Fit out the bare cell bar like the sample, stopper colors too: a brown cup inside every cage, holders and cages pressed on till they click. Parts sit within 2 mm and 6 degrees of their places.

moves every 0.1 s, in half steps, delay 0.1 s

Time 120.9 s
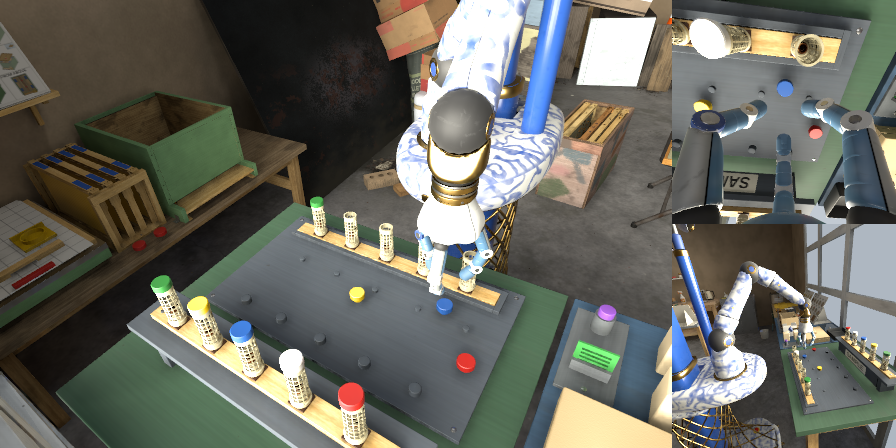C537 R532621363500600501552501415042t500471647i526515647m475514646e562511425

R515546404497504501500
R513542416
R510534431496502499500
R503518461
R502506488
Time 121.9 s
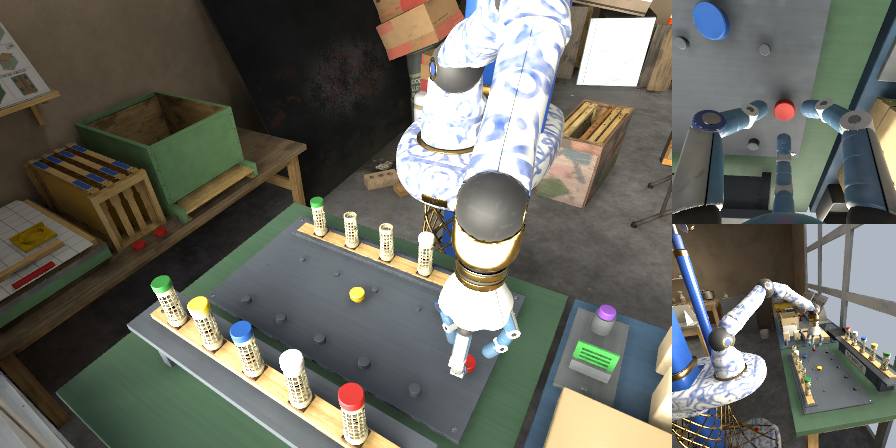C537 R536635341500600500550500413039t500473647i524514647m476514646e562531407

R500522500t500506500i495497500m504498500
R500510500t500506500i495497500m504498500
Rt500506500i495497500m504498500
Rt500506500i495497500m504498500
Rt500501499i499499499m501500500
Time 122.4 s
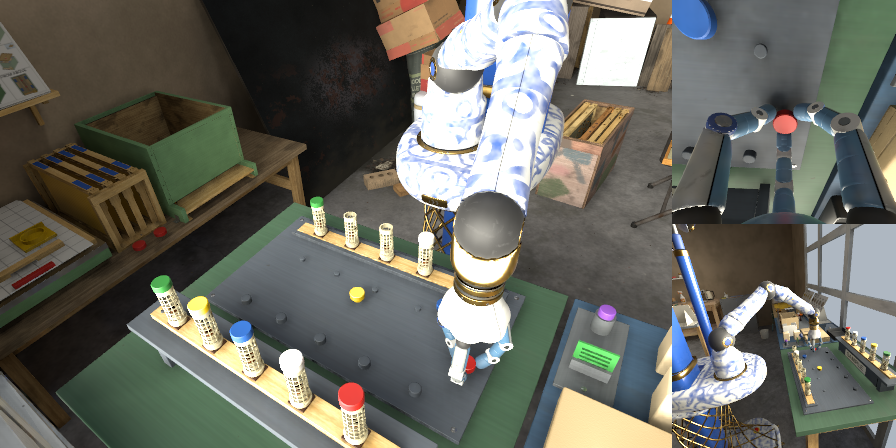C537 R536639341500600500550500413024t500482647i518510647m481511647e561534405

Rt500505497i494496496m506497497
R500498500t500509495i488493493m511493494
R500486500t500511495i485492493m514492493
R501472504i486492493
R504462525e513466522
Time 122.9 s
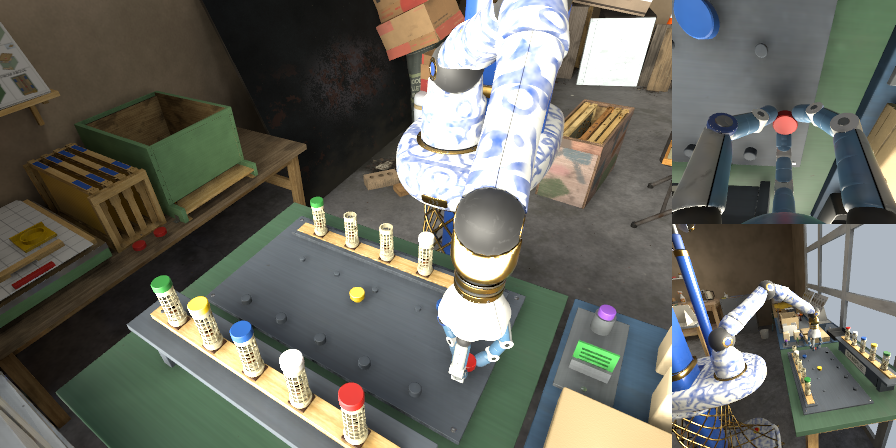C537 R536637341500600500550500413021t500483646i516509646m482510646e561533405

R509456546
R514450562
R515448571
R516448574
R516450574
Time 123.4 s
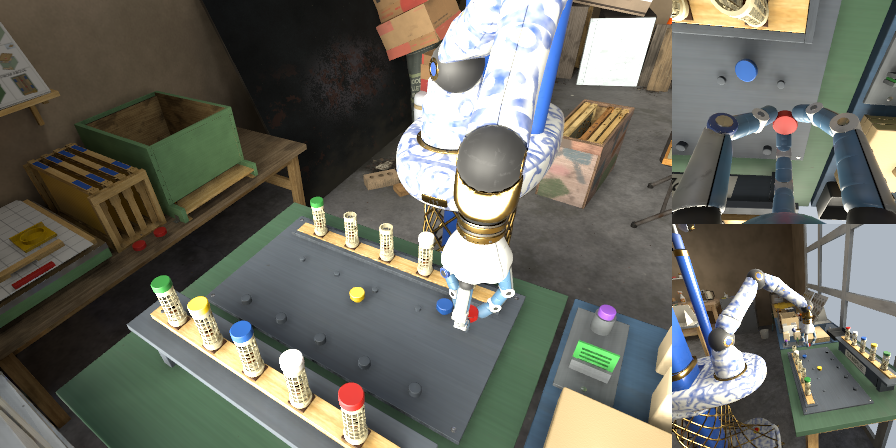C537 R539625355500600499550499413021t500483646i516509646m482510646e565519416

R515454576
R515458576
R514474569
R510490555
R506498530
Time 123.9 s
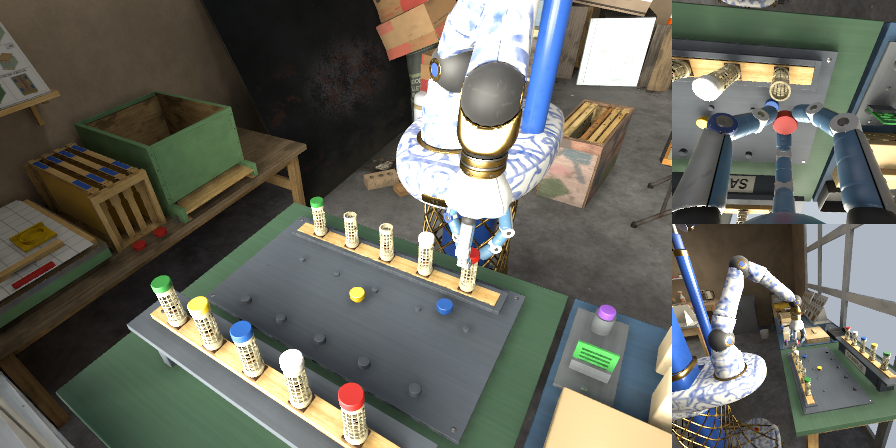C537 R543615374500600499550499413021t500483646i516509646m482510646e566504435

hold
hold
hold
R505504510e509500503
R508510518499500502500
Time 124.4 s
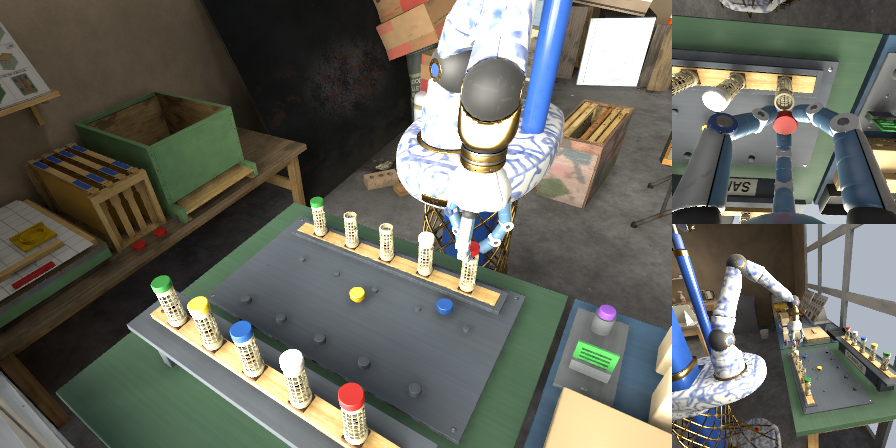C537 R543615377500600500550500413021t500483646i516509646m482510646e565503437

R506512513
R502512505
R501514503
R500514500
R500512500
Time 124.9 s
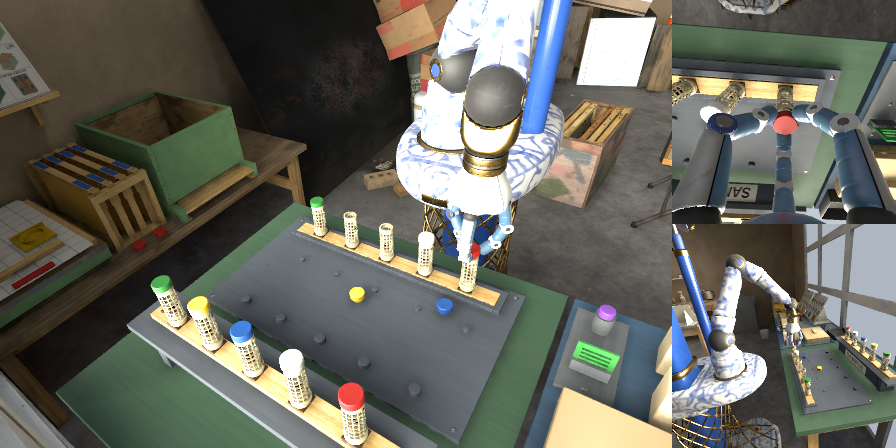C537 R545619379499600499550500413021t500483646i516509646m482510646e567503437

R500510500
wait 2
Rt500508496i490495495m510495495
Rt500503499i497498499m504498499
Rt500499500i501500500m499500500
Rt500499500i501500500m499501500
R500500500t500498500i501501500m498501500
R500498500t500498500i502501500m498501500
R500486500t500493500i505503500m495503500
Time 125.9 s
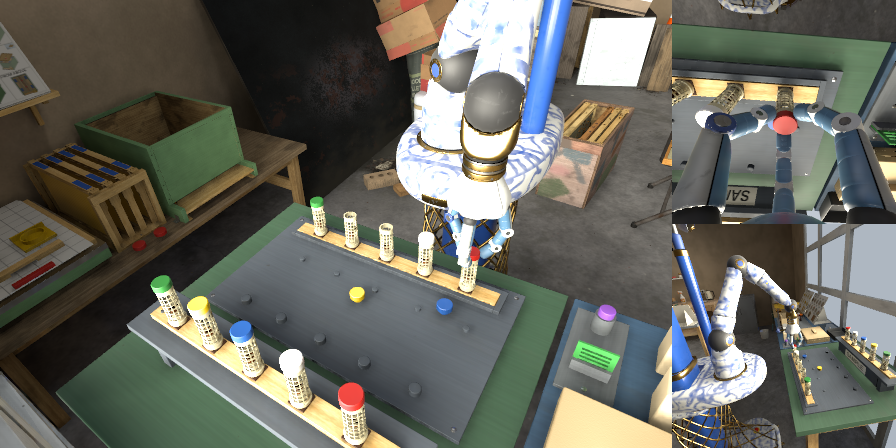C537 R545620379499600499550500413025t500481646i518510647m480511646e567504436

R497472497501500498500t500490500i507504500m493504500
R485468482m496503500
R470474464m498501500
R460498458
R456526463
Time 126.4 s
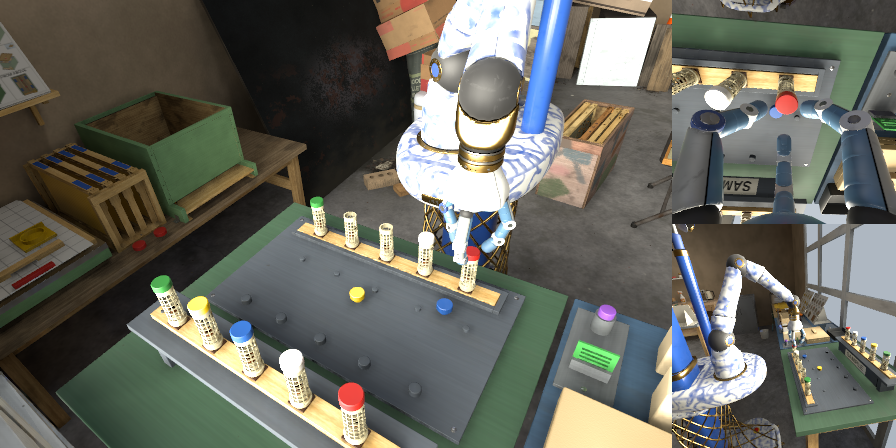C537 R541614375500600500550500413042t500471646i525514647m474515646e565503436

R465554473
R478568484
R486566491
R491554495e499528468
R496530499
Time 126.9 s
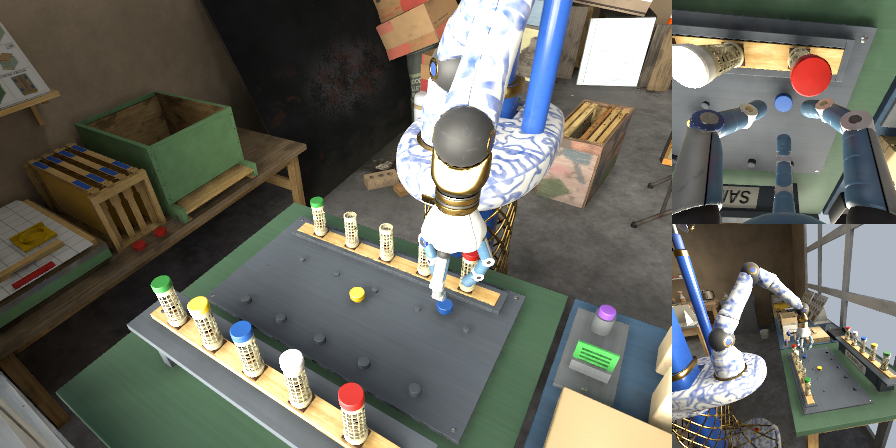C537 R533628369500600500550500413043t500471646i525514647m474515646e562512423

hold
R500500500
hold
R500504500t500502500i498499500m502499500
R499520502t500505500i496498500m504498500
